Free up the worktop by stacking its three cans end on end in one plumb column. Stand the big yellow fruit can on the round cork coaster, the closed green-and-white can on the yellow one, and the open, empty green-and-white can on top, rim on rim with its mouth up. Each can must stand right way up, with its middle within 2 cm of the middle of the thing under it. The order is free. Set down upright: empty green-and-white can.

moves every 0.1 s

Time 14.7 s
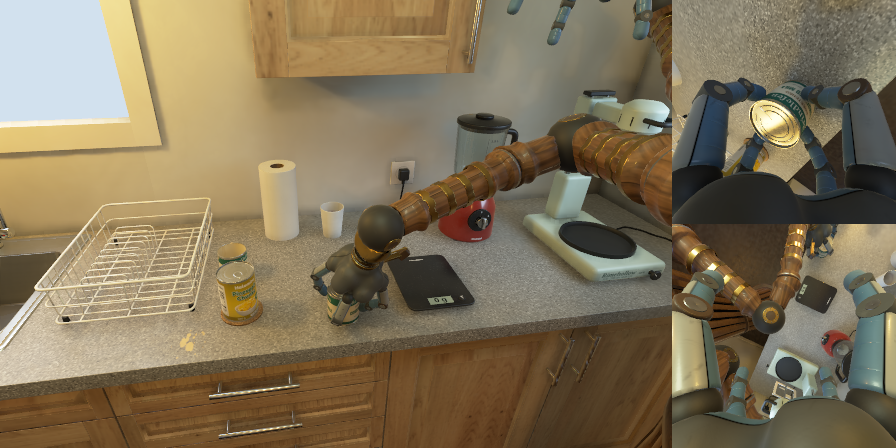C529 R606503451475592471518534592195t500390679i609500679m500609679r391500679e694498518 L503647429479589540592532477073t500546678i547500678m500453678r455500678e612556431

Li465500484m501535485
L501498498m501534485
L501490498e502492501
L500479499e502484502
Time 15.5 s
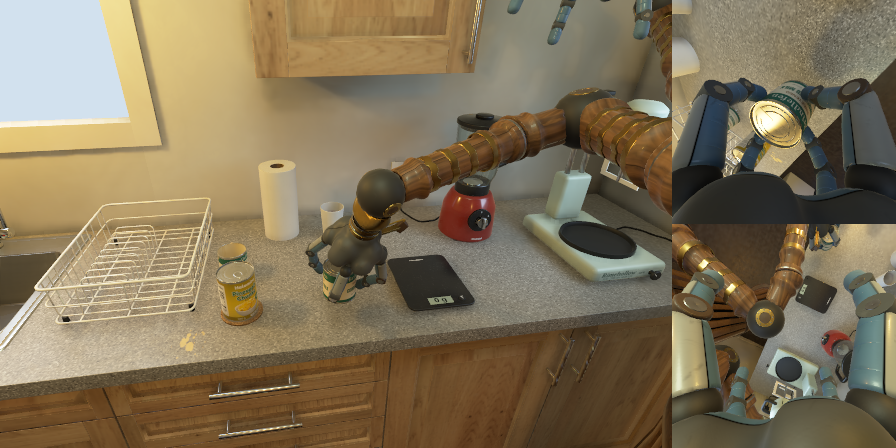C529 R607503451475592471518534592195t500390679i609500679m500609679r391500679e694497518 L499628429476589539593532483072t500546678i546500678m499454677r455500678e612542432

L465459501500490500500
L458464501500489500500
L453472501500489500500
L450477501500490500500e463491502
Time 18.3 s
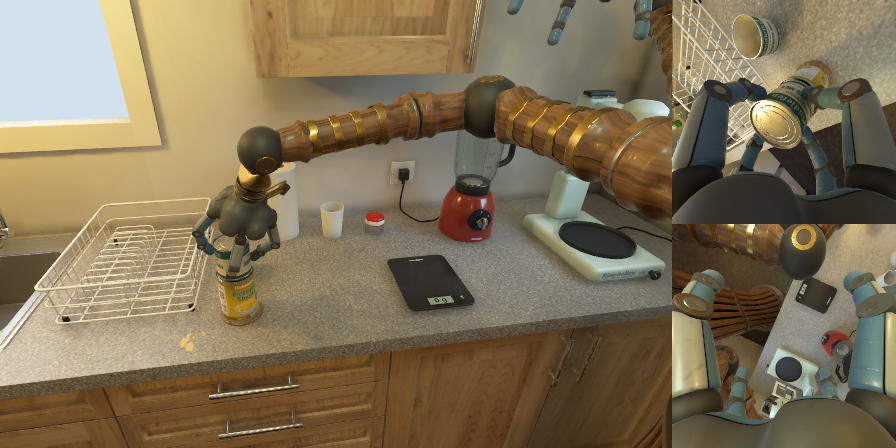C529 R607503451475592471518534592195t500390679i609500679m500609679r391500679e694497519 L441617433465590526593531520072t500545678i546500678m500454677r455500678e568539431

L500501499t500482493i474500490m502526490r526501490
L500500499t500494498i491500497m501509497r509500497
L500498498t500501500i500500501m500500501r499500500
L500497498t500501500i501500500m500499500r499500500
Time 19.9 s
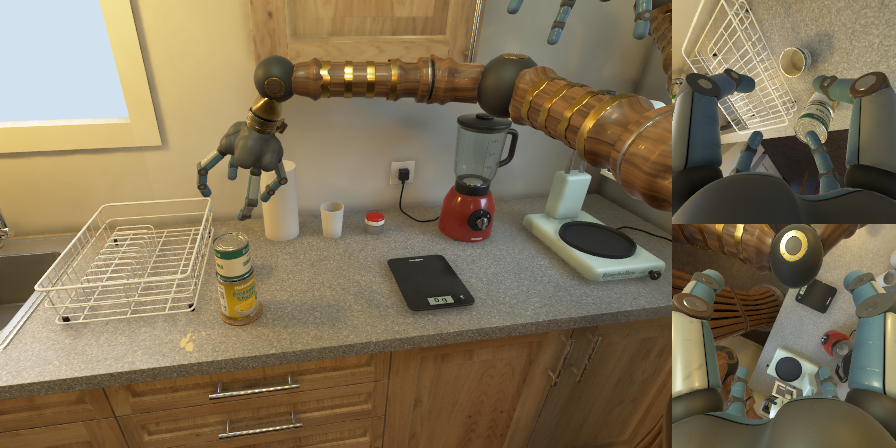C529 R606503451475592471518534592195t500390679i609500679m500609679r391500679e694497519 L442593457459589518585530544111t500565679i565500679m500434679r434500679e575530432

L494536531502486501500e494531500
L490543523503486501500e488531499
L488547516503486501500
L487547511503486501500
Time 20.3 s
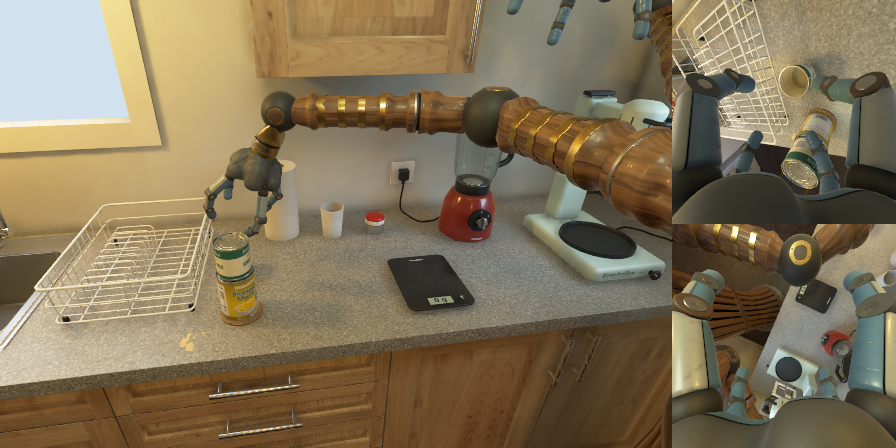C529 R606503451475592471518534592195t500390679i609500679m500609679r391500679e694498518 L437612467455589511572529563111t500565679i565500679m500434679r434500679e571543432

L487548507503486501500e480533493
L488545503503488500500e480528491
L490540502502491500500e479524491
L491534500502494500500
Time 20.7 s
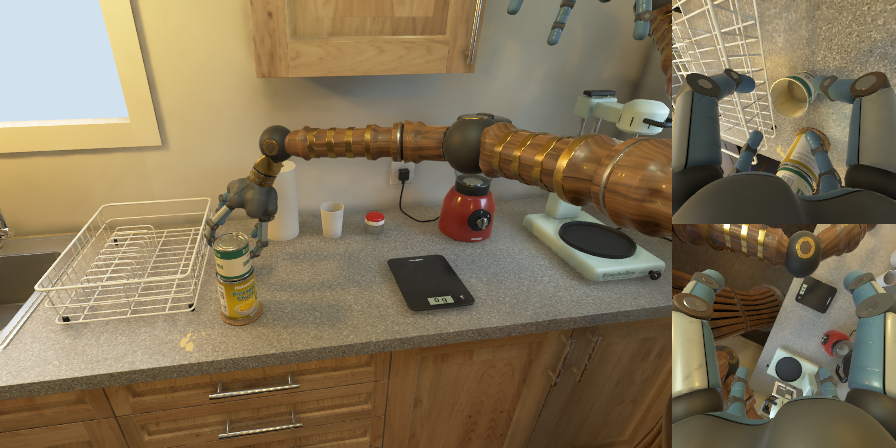C529 R606503451475592471518534592195t500390679i609500679m500609679r391500679e694497519 L432631470454589505561527575111t500565679i565500679m500434679r434500679e563555429

L492525499502497501500
L495518498
L496513498
L498507498500500500500
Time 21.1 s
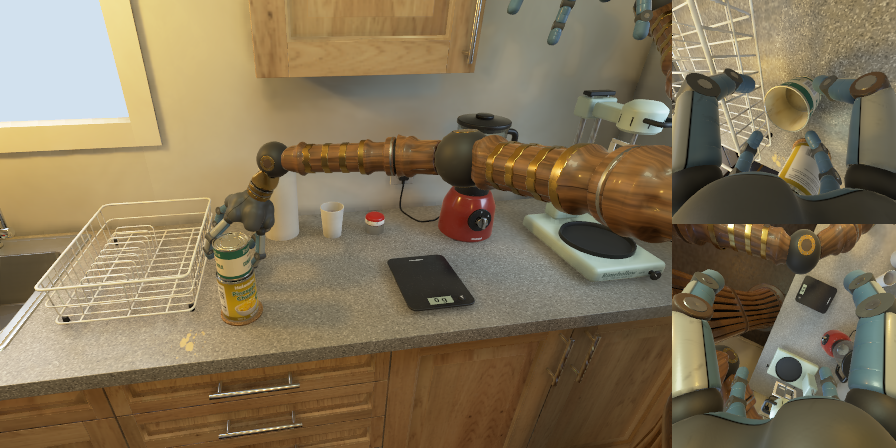C529 R606503451475592471518534592195t500390679i609500679m500609679r391500679e694497519 L430638470453588505559527576111t500565679i565500679m500434679r434500679e559561426

hold
hold
hold
L500505499t500497500i498500501m500503500r503500500
L500511501t500491500i492500501m500509500r509500500
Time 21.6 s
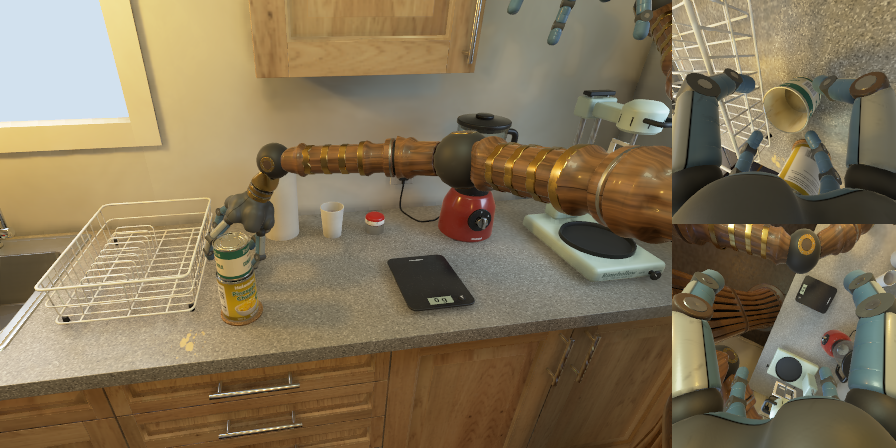C529 R607503451475592471518534592195t500390679i609500679m500609679r391500679e694497519 L430639470453588505559527576110t500565679i565500679m500435679r435500679e558562426

L500515501t500488500i488500500m500512500r512500500
L501514500t500488500i487500500m500513500r512500500
L501511498t500487500i487500500m500513500r513500500
L501506499t500487500i487500500m500513500r513500500
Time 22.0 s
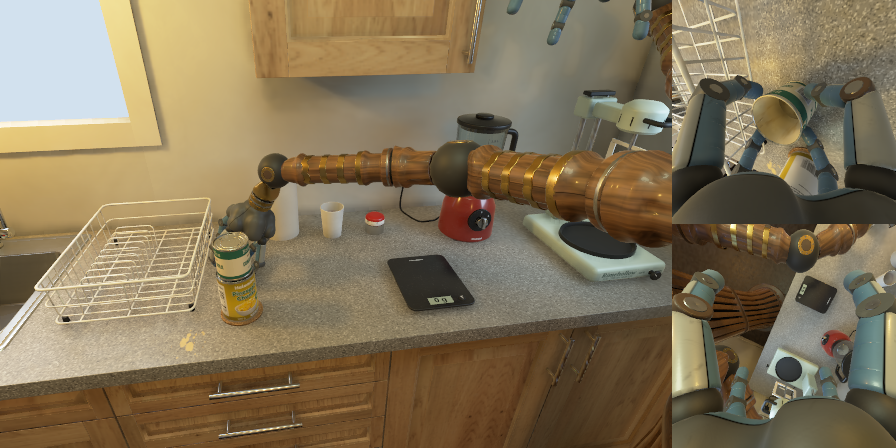C529 R606503451475592471518534592195t500390679i609500679m500609679r391500679e694497519 L430646471453588505559527576080t500549679i551500679m500450679r449500679e557566425

Lt500498499i496500499m500504499r503500499
Lt500495497i490500496m500511496r510500496
Lt500489495i482500493m500519492r518501493
Lt500486495i479500492m500522492r521500492
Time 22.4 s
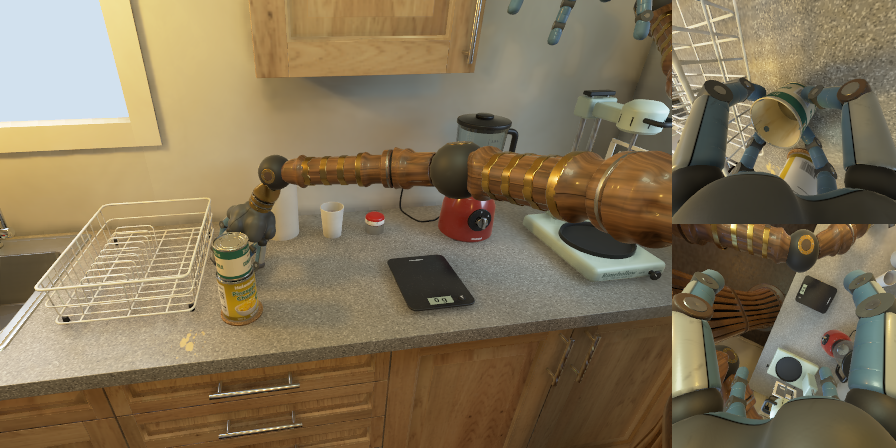C529 R606503451475592471518534592195t500390679i609500679m500609679r391500679e694497519 L430646471453588505559527576073t500545678i547500678m500453678r453500678e557566424

Lm500520493r520500493
hold
L500498498
L500490498e497492501
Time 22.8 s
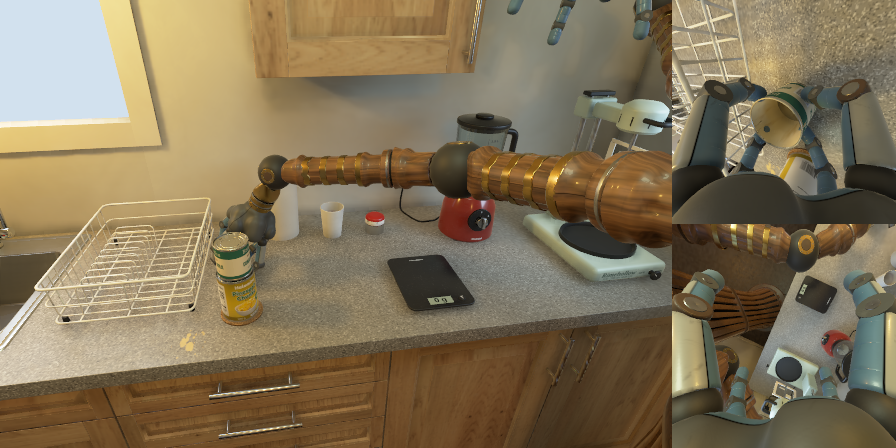C529 R606503451475592471518534592195t500390679i609500679m500609679r391500679e694497519 L430646471454588505559527576072t500545678i546500678m499454678r453500678e557566424

L500479498
L501464498500501500500
L502454496500503500500
L502446495500505500500e506473506
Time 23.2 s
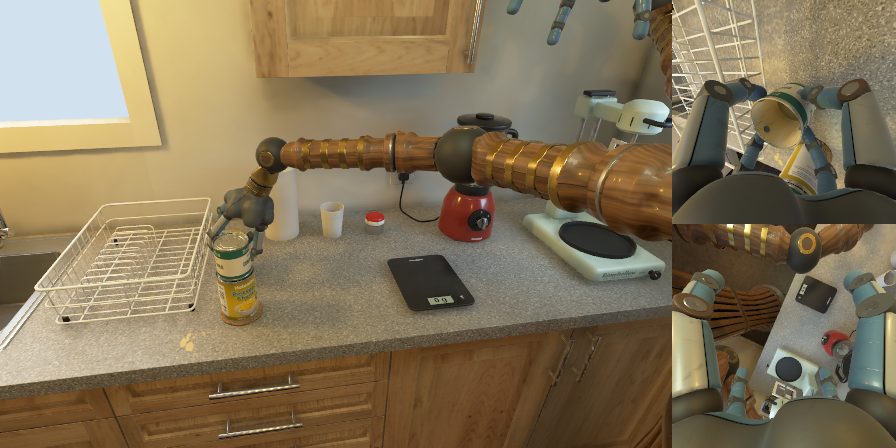C529 R606503451475592471518534592195t500390679i609500679m500609679r391500679e694497519 L430632470453588506561527575072t500545678i546500678m499454678r453500678e560558427

L502445493500506500500e503468506
L502445489500507499500e504468504
L504446485499507499500e503468504
L506448479499507499500e507467503
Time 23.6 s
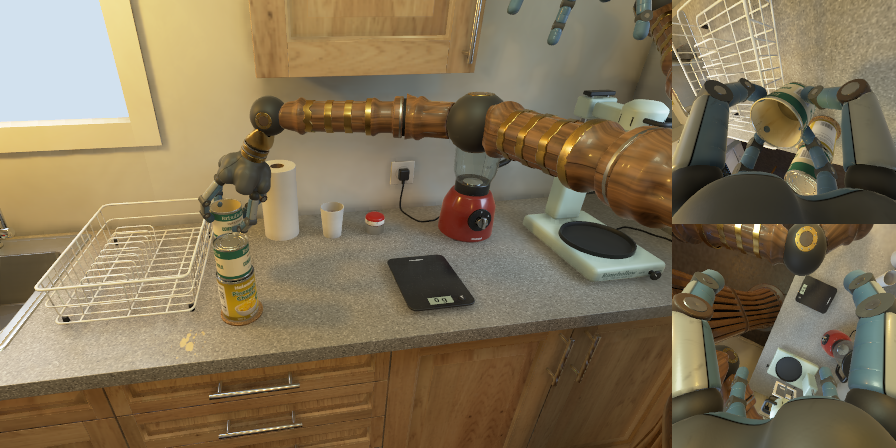C529 R606503451475592471518534592195t500390679i609500679m500609679r391500679e694497518 L431609467455588511568527568072t500545678i546500678m499454678r453500678e564543430

L508451474500507499500
L510456466500507499500
L512466457499507499500
L514475453499507499500e511477500
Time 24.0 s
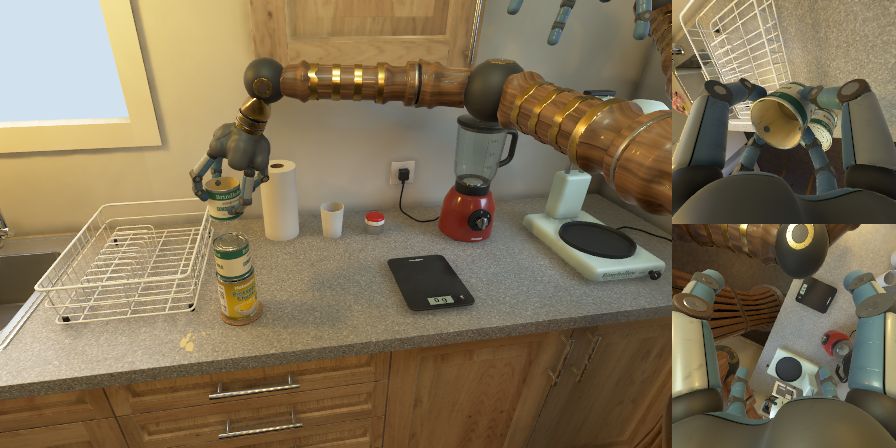C529 R607503451475592471518534592195t500390679i609500679m500609679r391500679e694497519 L435590453457589516576526560072t500545678i546500678m499454678r453500678e570530431

L515484451499506499500e510481500
L513493456499504499500e506489500
L510500464499502499500e503495500
L506509477
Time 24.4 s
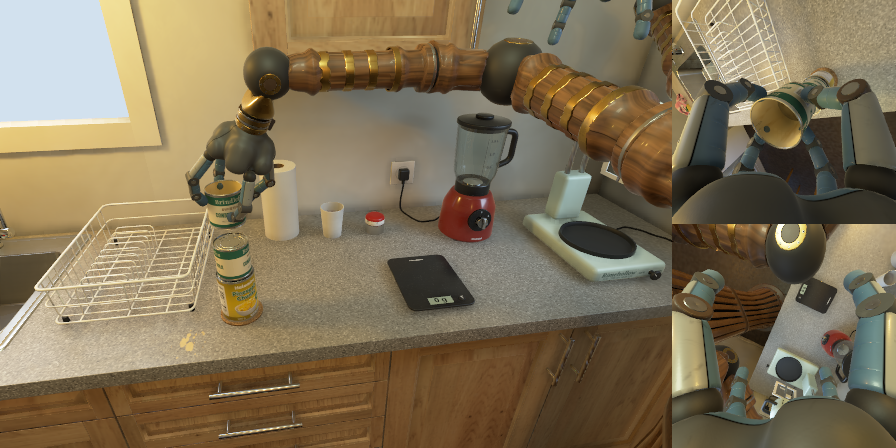C529 R607503451475592471518534592195t500390679i609500679m500609679r391500679e694497519 L441587435458589519580526554072t500545678i546500678m499454678r453500678e574524431

L503510488
L501507495
hold
hold
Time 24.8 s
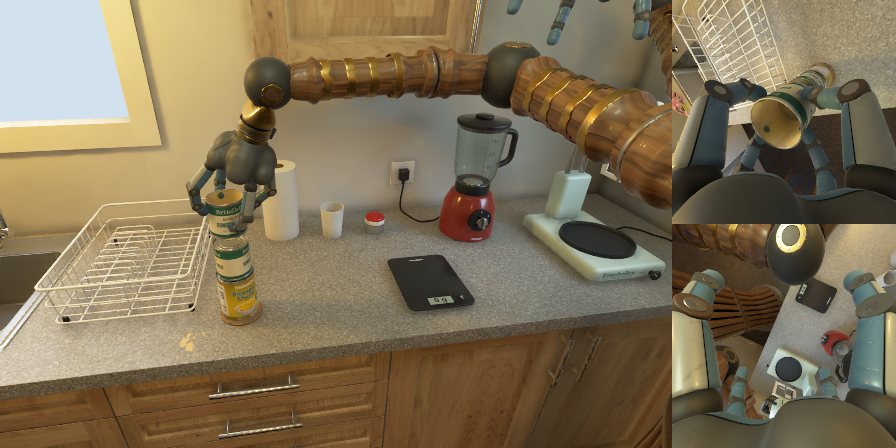C529 R606503451475592471518534592195t500390679i609500679m500609679r391500679e694497519 L442590433459589519580526554072t500545678i546500678m499454678r453500678e574525431

hold
hold
L500506498
L499512499
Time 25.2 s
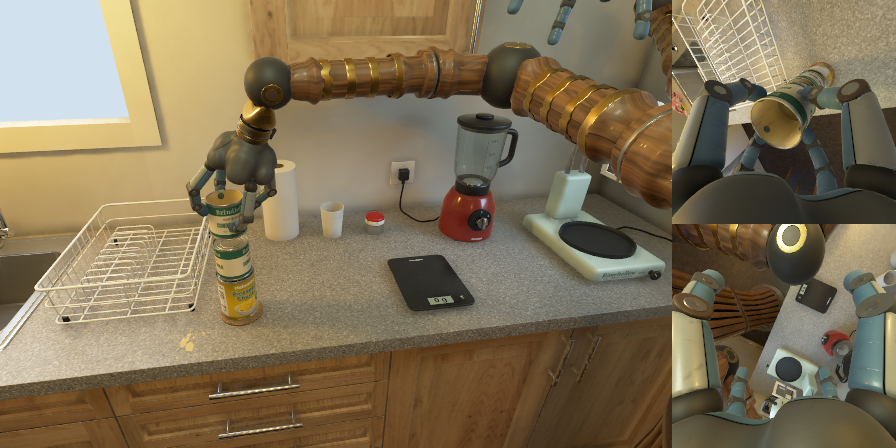C529 R606503451475592471518534592195t500390679i609500679m500609679r391500679e694497519 L442591432459589518580526554072t500545678i546500678m499454678r453500678e574526432

L499513499i481500494m501519494r520500493
L500511499
L500508498
L500505498e499501500
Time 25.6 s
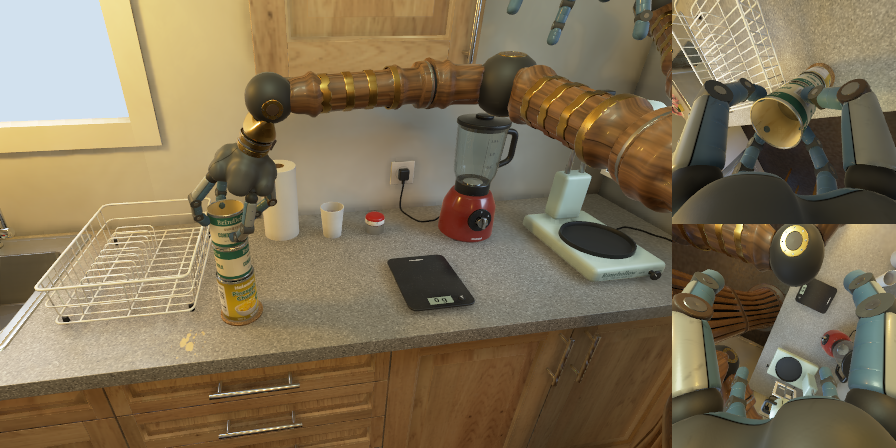C529 R606503451475592471518534592195t500390679i609500679m500609679r391500679e694497519 L441596433459589518580526554072t500545678i546500678m499454678r453500678e574529432

hold
hold
hold
hold
L500499499t500493498i490500497m500510497r510500497
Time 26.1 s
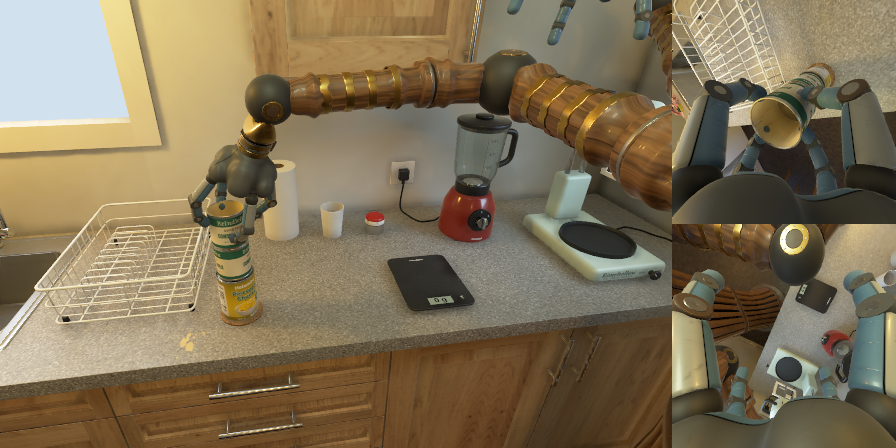C529 R606503451475592471518534592195t500390679i609500679m500609679r391500679e694497519 L441596433459589518580526554072t500545678i546500678m500454678r453500678e574528432

L501498498t500500501i499500500m500501500r501500500
L501497498t500501500i501500500m500499500r499500500
L500494498t500501500i501500500m500499500r499500500
L500487498t500502499i502500500m500498500r498500500
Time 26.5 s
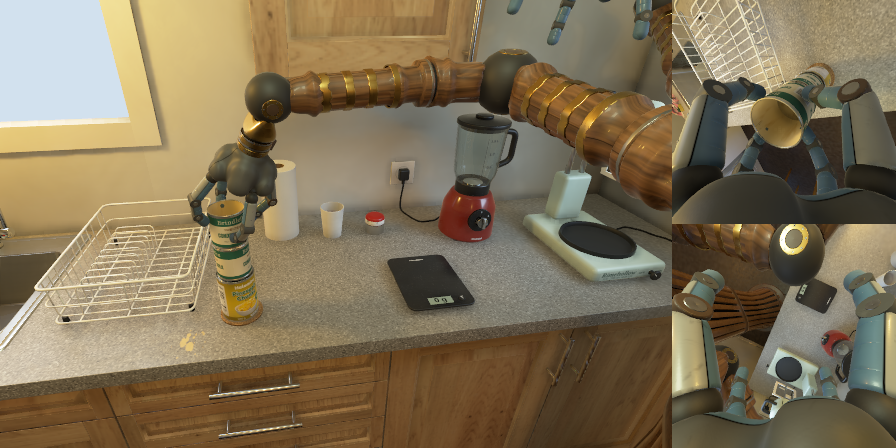C529 R606503451475592471518534592195t500390679i609500679m500609679r391500679e694497519 L442595433459589518580526554076t500547679i548500679m499452678r451500679e574528432

L500479498t500502500i502500500m500498500r498500500
L501470497t500509500i508500500m500491500r492500500
L502464494t500514500i514500500m501486500r487500500e499481497
L503465481t500517500i517500500m501483500r483500500e498478496
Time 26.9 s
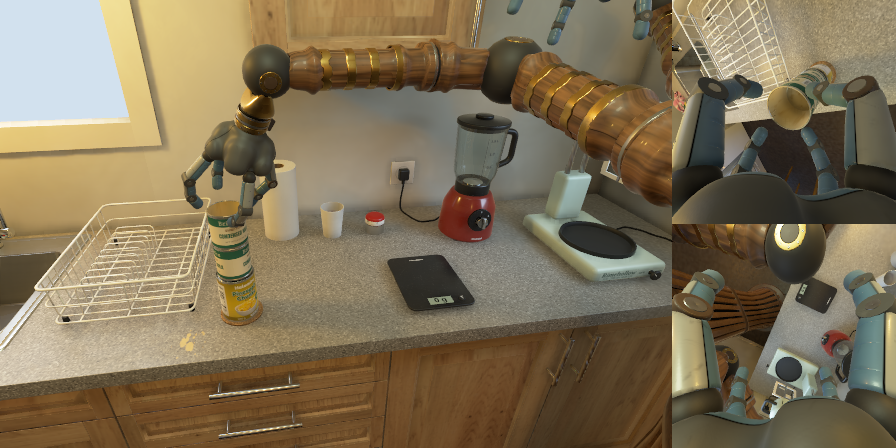C529 R606503451475592471518534592195t500390679i609500679m500609679r391500679e694497519 L442583432459589518580526554093t500557679i556500679m499444679r443500679e574522431

L505471467500499500500t500515500i516500500m500484500r484500500e500483497
L506480455500497500500e498486497
L507487449500497500500t500505500e497488497
L508492447500497500500m500498500e495491497
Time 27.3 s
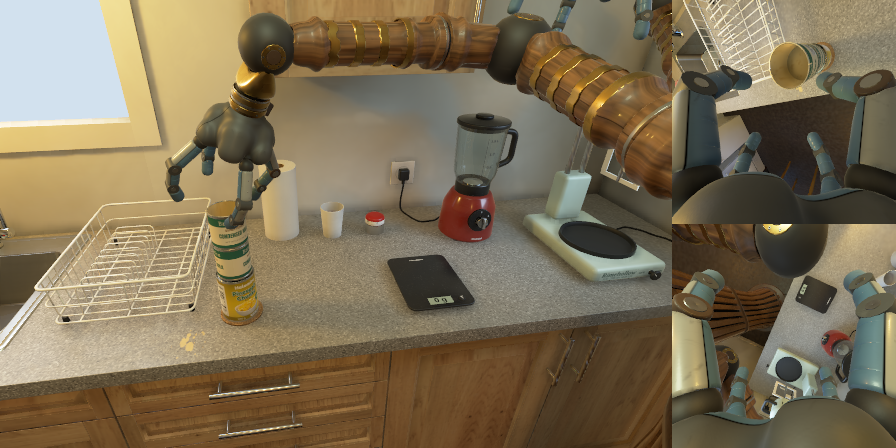C529 R606503451475592471518534592195t500390679i609500679m500609679r391500679e694497519 L444574414458589517578526556123t500571679i571500679m500429679r428500679e574514430

L508496448500496499500e492494497
L507499454e491495497
L505500463499498500500e491496497
L504500473e493498498
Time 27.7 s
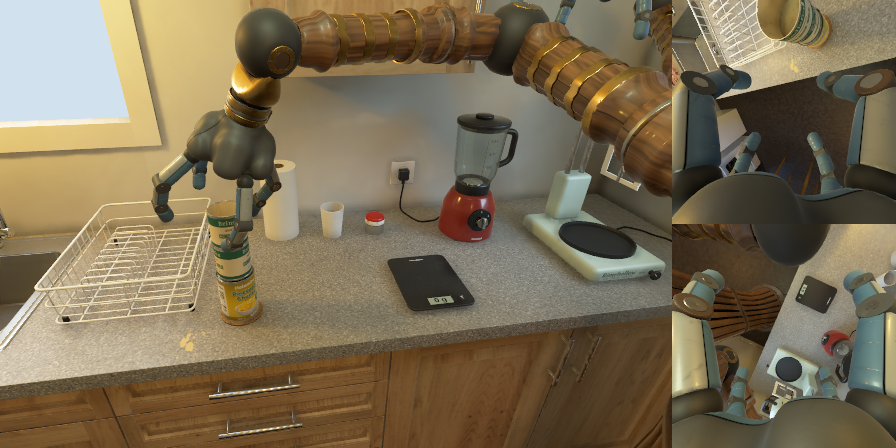C529 R606503451475592471518534592195t500390679i609500679m500609679r391500679e694497519 L447573395457589516576526559124t500572679i572500679m500428679r428500679e571511428

L503500482
L502500490
hold
hold
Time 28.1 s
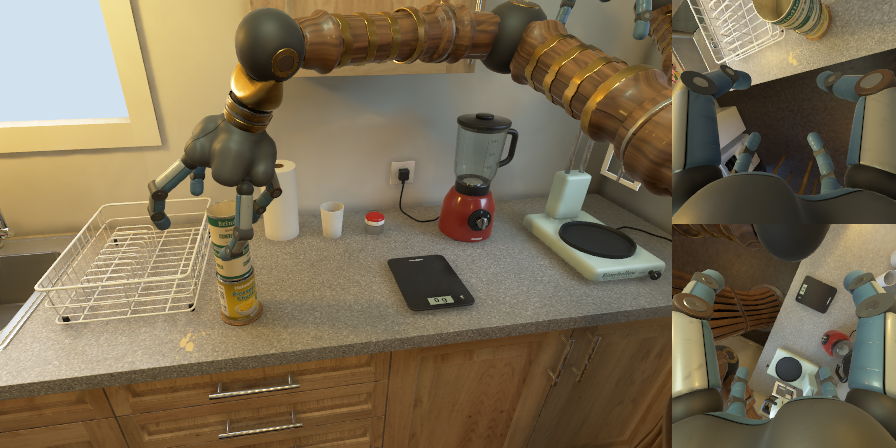C529 R606503451475592471518534592195t500390679i609500679m500609679r391500679e694497519 L448573391457589515576526559124t500572679i572500679m500428679r428500679e570510428

hold
hold
hold
hold
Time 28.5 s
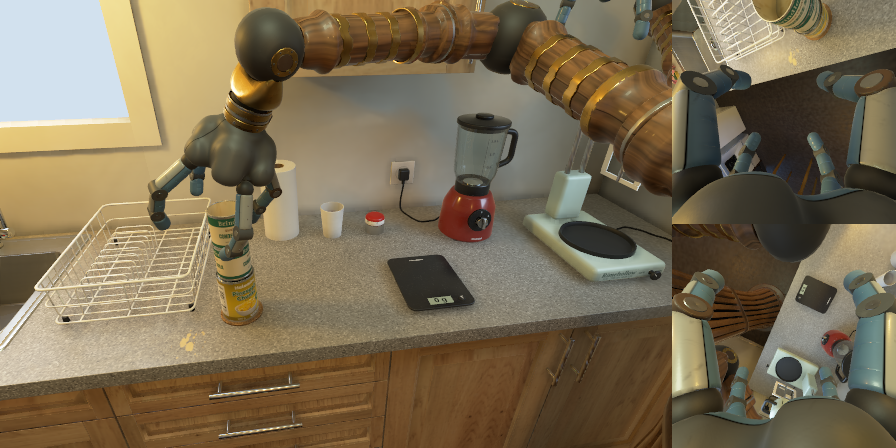C529 R606503451475592471518534592195t500390679i609500679m500609679r391500679e694497519 L448573391457589515576526559124t500572679i572500679m500428679r428500679e570510428

hold
hold
hold
hold
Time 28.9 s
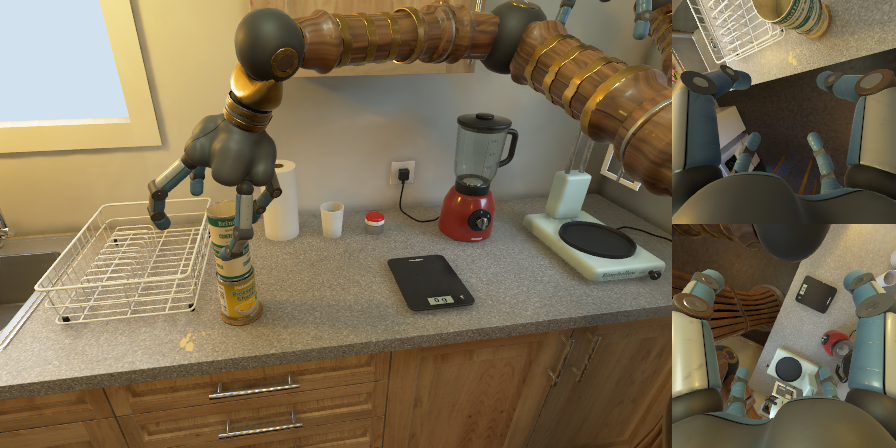C529 R606503451475592471518534592195t500390679i609500679m500609679r391500679e694497519 L448573391457589515576526559124t500572679i572500679m500428679r428500679e570510428

done
